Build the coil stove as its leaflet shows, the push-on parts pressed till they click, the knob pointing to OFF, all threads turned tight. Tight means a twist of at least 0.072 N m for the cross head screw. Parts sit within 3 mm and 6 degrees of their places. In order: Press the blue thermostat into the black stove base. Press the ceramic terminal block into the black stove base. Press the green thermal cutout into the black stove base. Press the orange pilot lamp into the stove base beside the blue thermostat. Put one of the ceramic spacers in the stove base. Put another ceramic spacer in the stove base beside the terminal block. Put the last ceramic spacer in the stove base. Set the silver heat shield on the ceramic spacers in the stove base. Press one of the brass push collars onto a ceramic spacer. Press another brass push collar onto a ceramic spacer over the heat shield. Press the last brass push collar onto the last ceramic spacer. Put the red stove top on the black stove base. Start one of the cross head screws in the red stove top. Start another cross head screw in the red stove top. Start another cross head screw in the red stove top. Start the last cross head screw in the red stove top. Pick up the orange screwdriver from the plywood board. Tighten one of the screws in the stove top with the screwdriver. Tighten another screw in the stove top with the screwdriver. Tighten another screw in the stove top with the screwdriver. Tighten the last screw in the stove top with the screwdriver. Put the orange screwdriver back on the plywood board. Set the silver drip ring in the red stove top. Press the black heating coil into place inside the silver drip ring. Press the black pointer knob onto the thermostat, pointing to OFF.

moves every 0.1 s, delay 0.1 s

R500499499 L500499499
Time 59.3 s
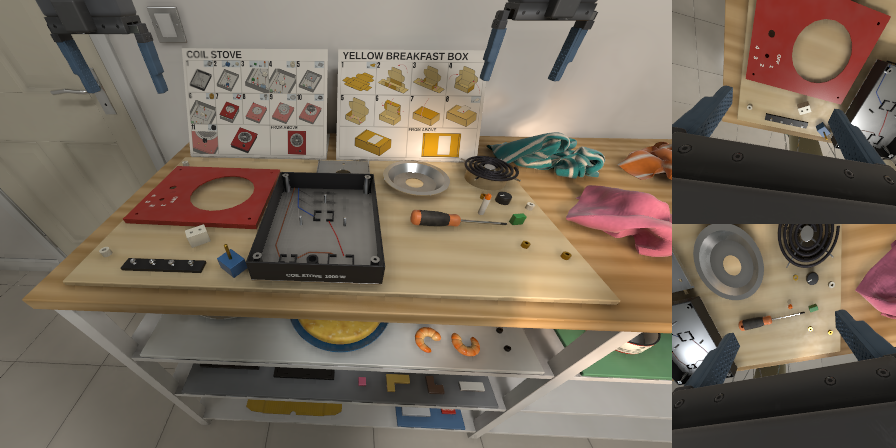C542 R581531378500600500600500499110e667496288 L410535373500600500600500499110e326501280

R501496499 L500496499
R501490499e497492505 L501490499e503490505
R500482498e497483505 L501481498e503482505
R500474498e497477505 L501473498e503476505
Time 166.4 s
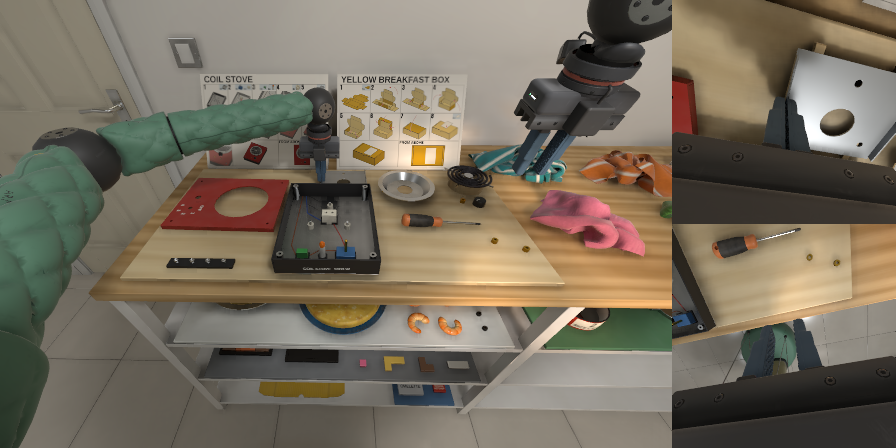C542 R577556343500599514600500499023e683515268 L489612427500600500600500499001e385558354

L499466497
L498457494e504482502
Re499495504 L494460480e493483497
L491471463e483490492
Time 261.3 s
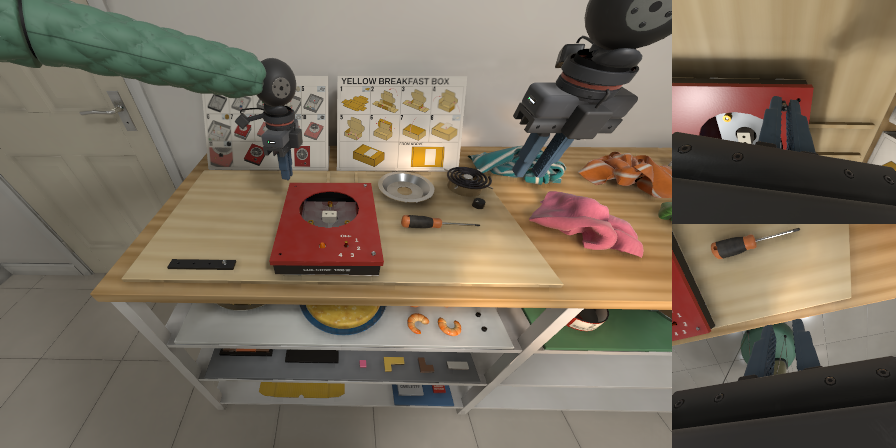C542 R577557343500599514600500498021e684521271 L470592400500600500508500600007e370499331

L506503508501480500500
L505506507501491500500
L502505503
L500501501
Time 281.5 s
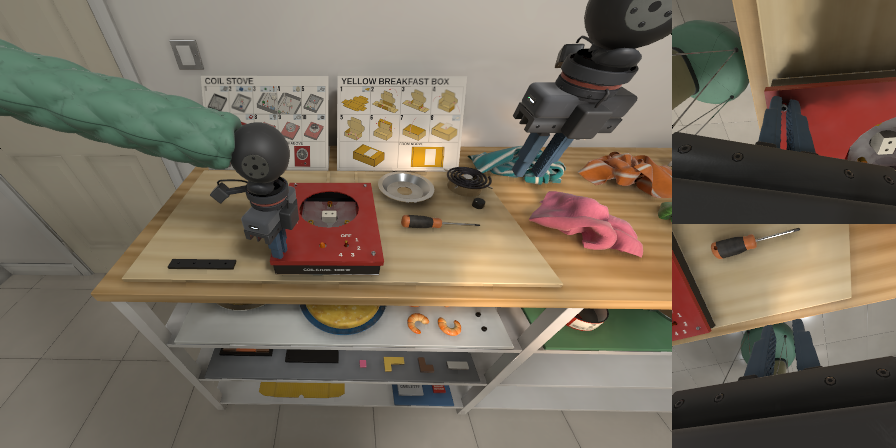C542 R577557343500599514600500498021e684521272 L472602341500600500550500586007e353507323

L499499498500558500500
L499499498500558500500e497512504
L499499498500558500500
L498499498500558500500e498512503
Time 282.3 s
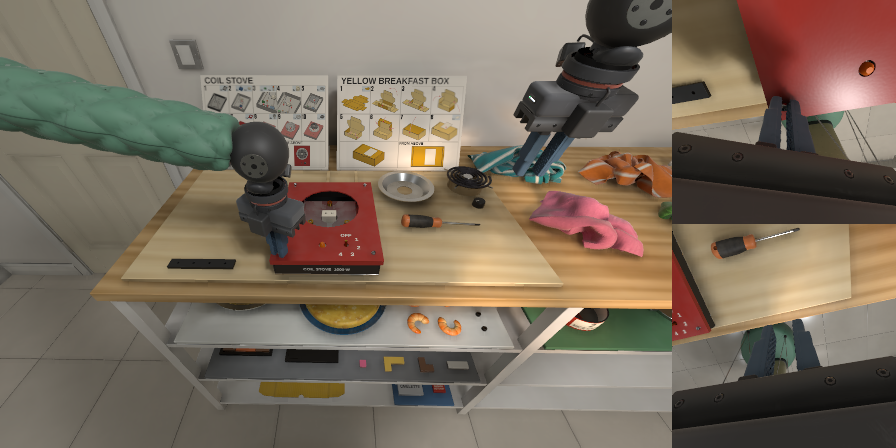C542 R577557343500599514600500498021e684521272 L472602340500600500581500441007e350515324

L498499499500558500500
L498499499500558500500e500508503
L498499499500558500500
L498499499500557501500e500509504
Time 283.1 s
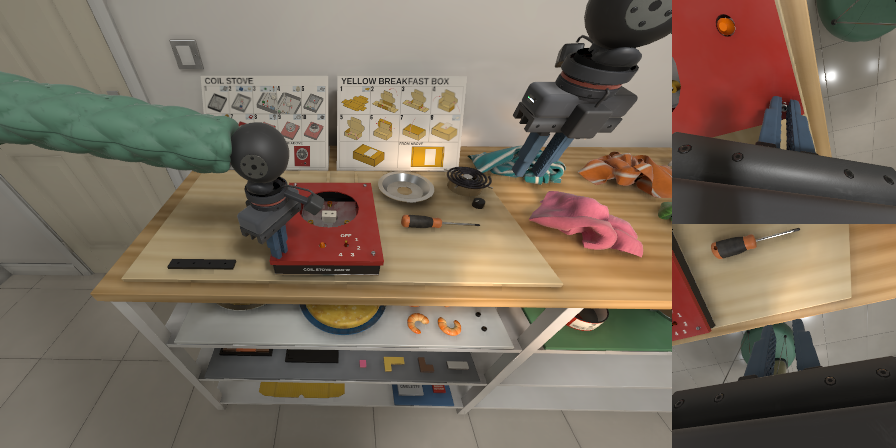C542 R577557343500599514600500498021e684521272 L472602341500600500432500426007e349523325

L498499500500557500500
L499499500500558500500e502508504
L499499499501558500500
L499499499501558500500e501507503
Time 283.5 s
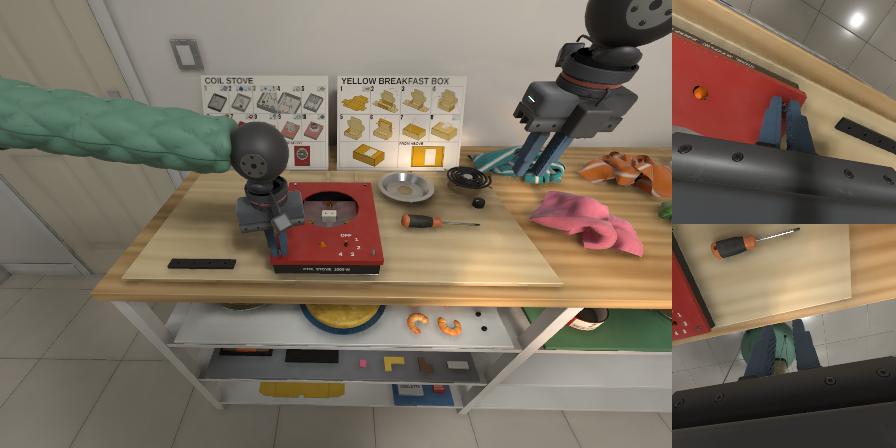C542 R577557343500599514600500498021e684521272 L472602341500600499400500500007e348525326

L499499499500559500500
L499499499500554500500e501507503
L499499499500534500500
L499499499500514500500
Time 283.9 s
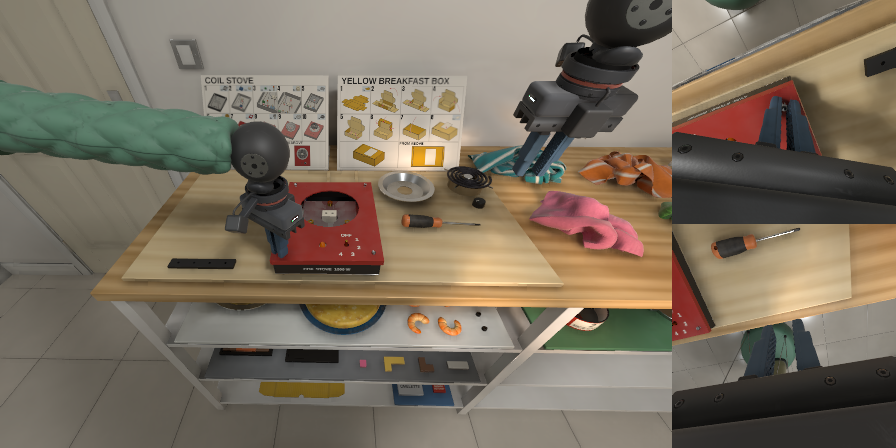C542 R577557343500599514600500498021e684521272 L472602341500600500429500570007e348527326

hold
hold
L499499499501499500509
hold
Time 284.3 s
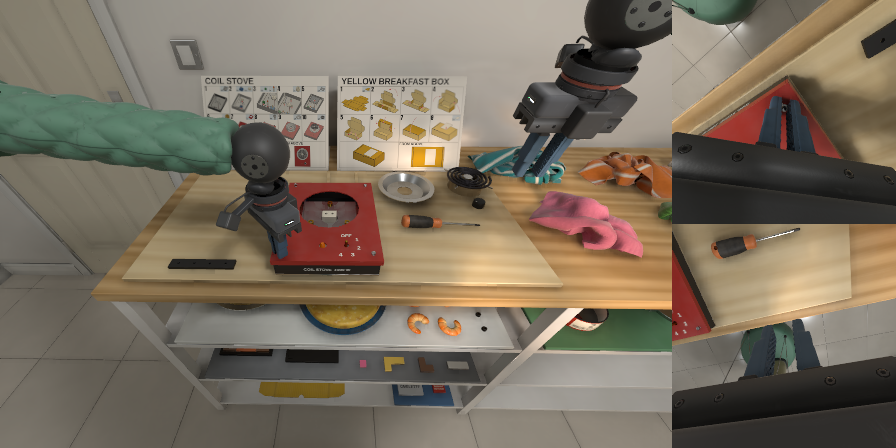C542 R577557343500599514600500498021e684521272 L472602341500600500433500574007e348528326

L499499499500500500500
hold
hold
hold
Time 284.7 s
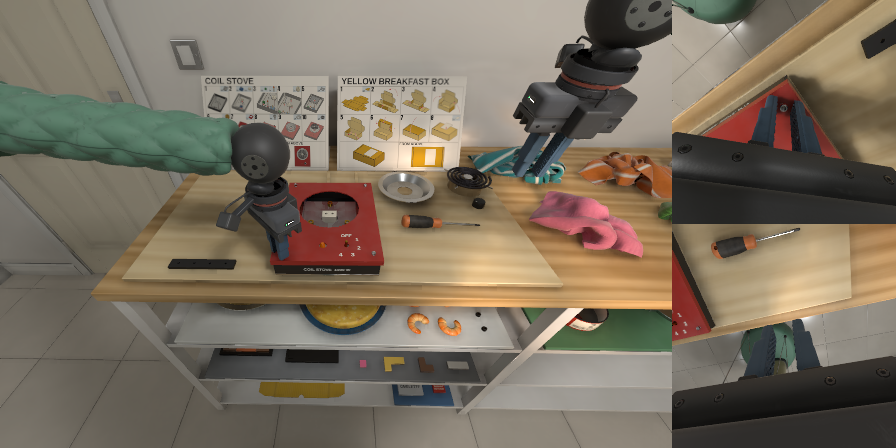C542 R577557343500599514600500498021e684521272 L472603341500600500433500574016e348528326

R497501502500495500503 L499490499
R495505507499490500508 L498481499500499500500
R492511513498482499500 L494476500500492500500
R488517518498475499509 L489477500500482500500e493489489
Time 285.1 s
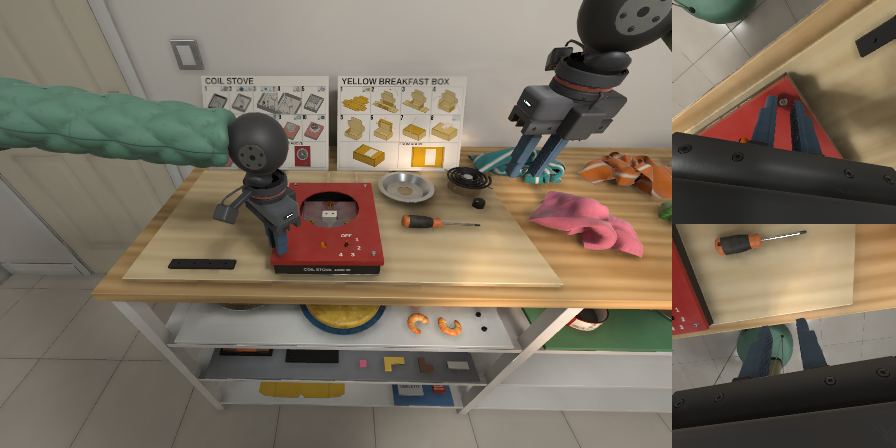C542 R576560346499599513599500512029e683522275 L471597341500600500430500571016e347525325

R484523525497466499500 L485480500499469500500e491488486
R483528530497460499511e485502535 L484482500499458501500e490490486
R481532535497454498500e481503541 L482483500498450501500e488492484
R481534537497451497500e478505545 L480482500498446500500e485492480
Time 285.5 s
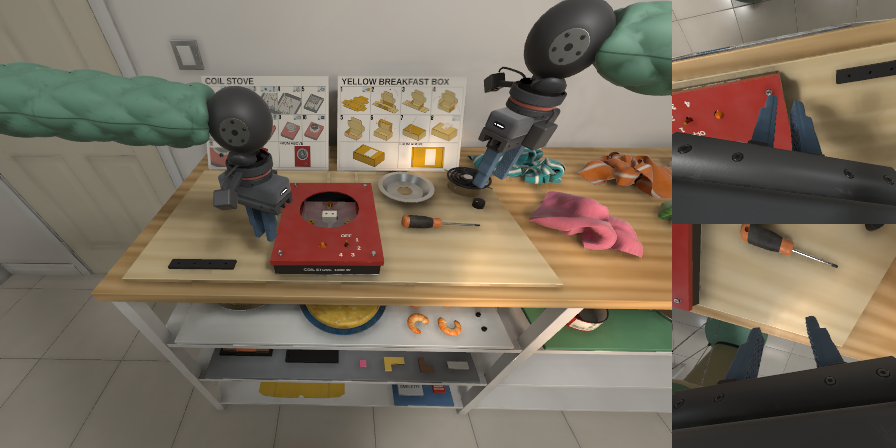C542 R569572359495600506577500564049e678522288 L465589341499600498403500522016e342520317

R481533535498452497500e476506546 L478481500498445500500e483494477
R482530533499455497500e476507542 L478480500498446500500e483494477
R485525528500462497500e478508537 L478481500498446500500e484495476
R489519521500470497503e481507529 L479481500499446499500e484496476
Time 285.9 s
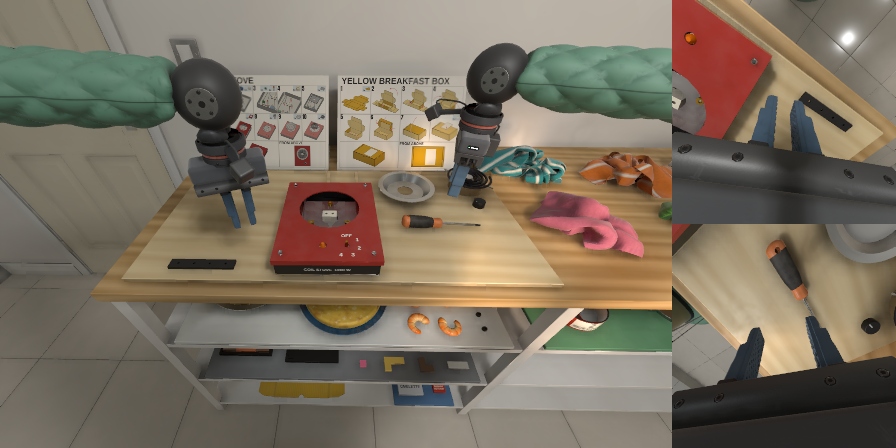C542 R562585373498600500524500597049e669525303 L456581342503600496416500446016e335517306

R493513515500478498500 L479481500499445499500e484498475
R495508510501486499500 L479480501499444498500e484498474
R497503504501494500500 L480481501499446498500e486499476
L480480502499445498500e487500477
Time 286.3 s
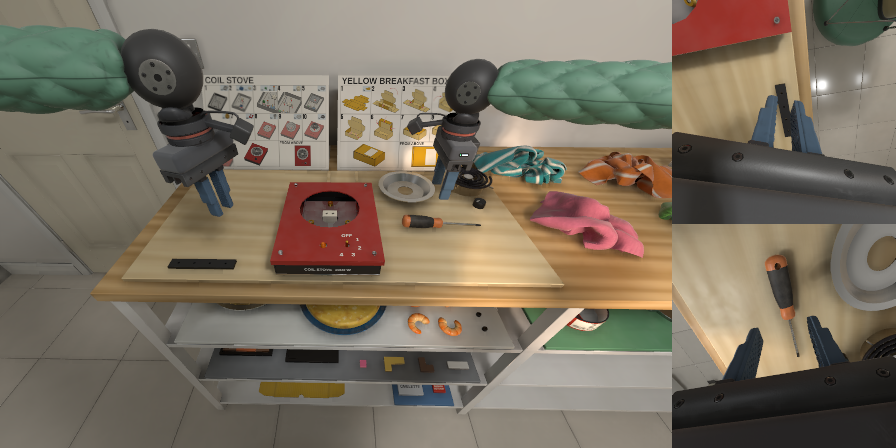C542 R560590378500600500501500600052e666526309 L447574342508600499480500402016e327516293

R501498499500500500500 L480481502500445499500e488499478
L479481502500445499500e490497478
L478481502501445499500e491498479
R500499499 L478481503501446498500e492499481
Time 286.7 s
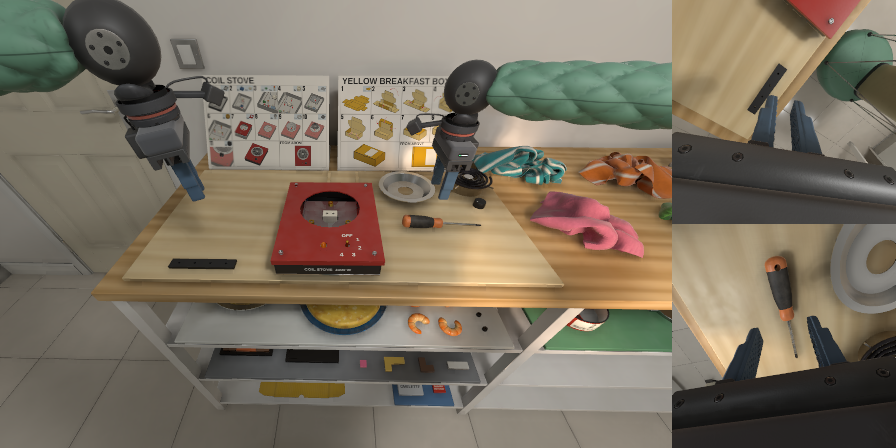C542 R560589378500600500501500600052e666526309 L438566344509599506555500417016e322515282

L479481503502447499500e494498485
L480482502502450499500e497496488
L484485501501458500500e499495493
L487488501501466500500e500495496
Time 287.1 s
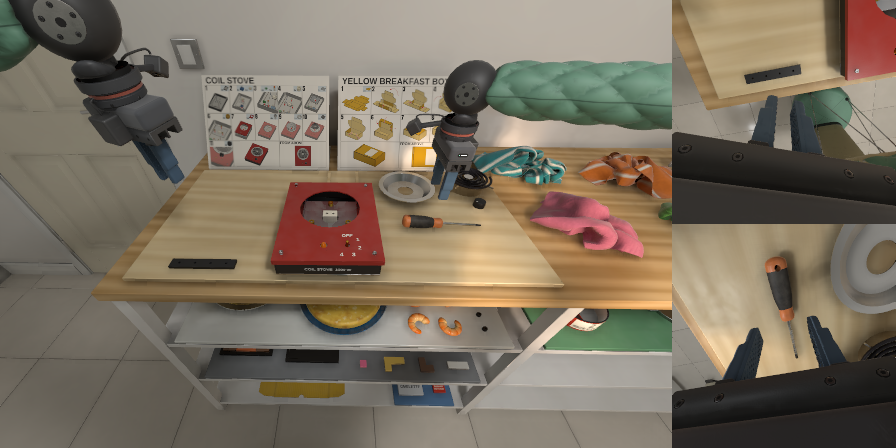C542 R560590378500600500501500600052e666526309 L430559345504599513596500473016e319514275

L491491500501476500500
L495493499501485500500
L497496499500492500500
hold
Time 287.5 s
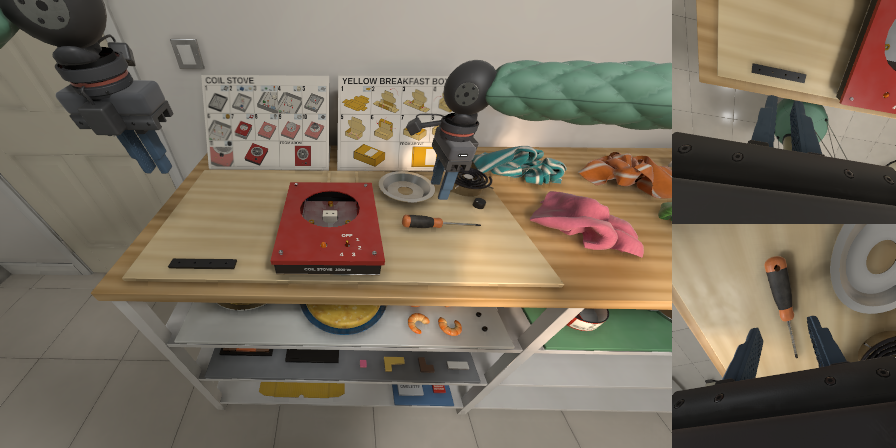C542 R560590378500600500501500600052e666526309 L427557346500599514600500498016e319514273

hold
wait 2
L502498498
L503498498
hold
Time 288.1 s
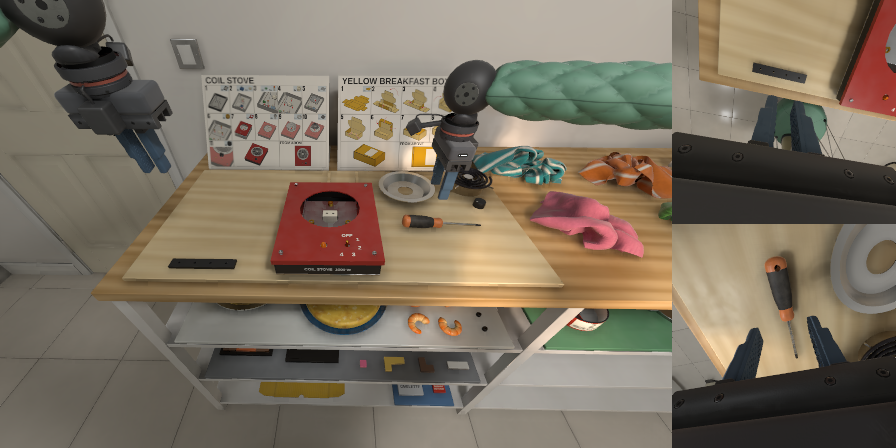C542 R560590378500600500501500600052e666526309 L427557345500599514600500498016e319513274

hold
L501499498
hold
hold
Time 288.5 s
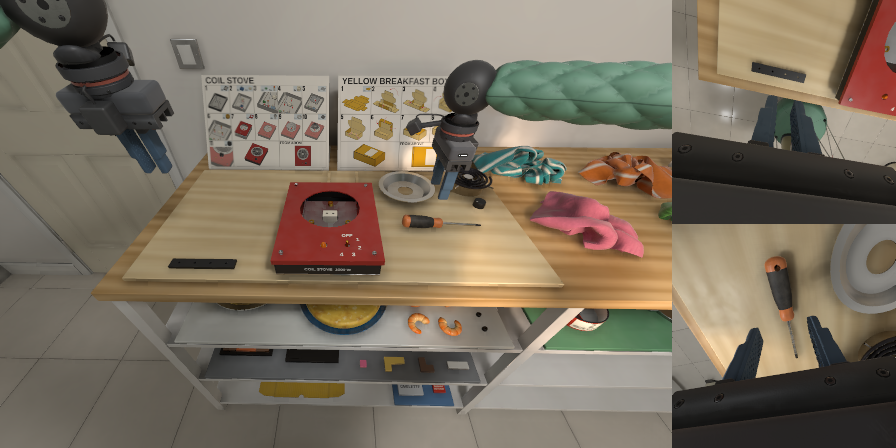C542 R560590378500600500501500600052e666526309 L428557345500599514600500498016e319513274

R500505499
R500513499
R499523499
R498529499
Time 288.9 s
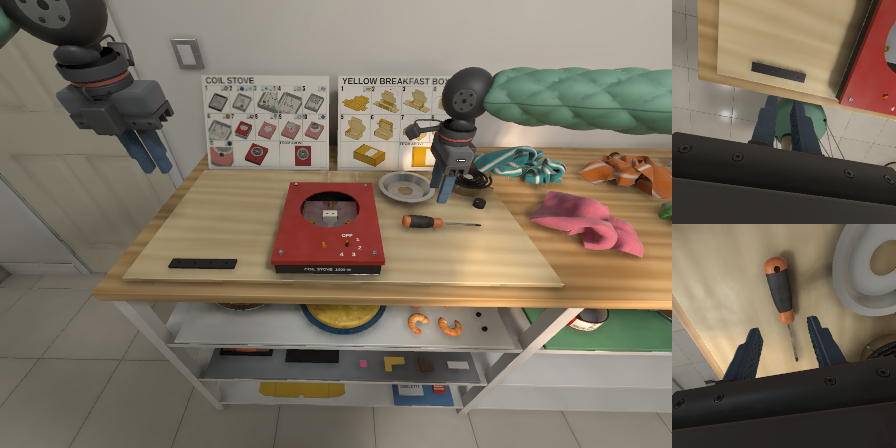C542 R560595378500600500501500600052e666528310 L428557345500599514600500498016e319513274

R498533499e495512510
R499532499e495511509
R500531498e496512508
R500528498
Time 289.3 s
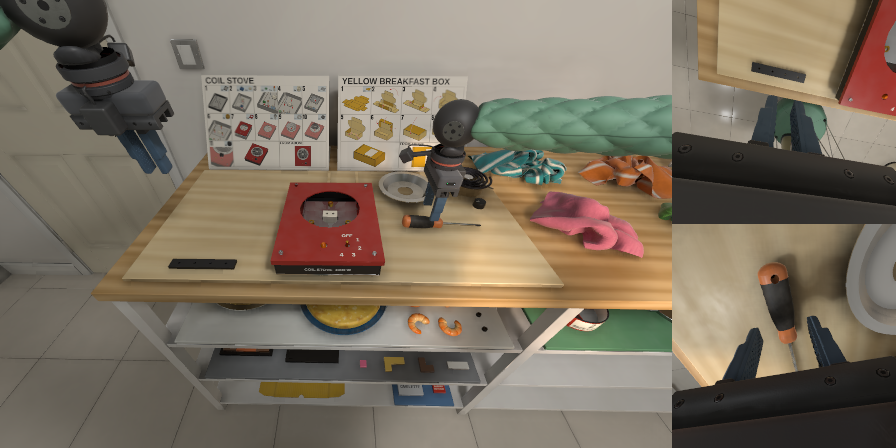C542 R559609378500600500501500600052e665533312 L428557345500599514600500498016e319513274

R500522499
R500516499
R501508499
hold
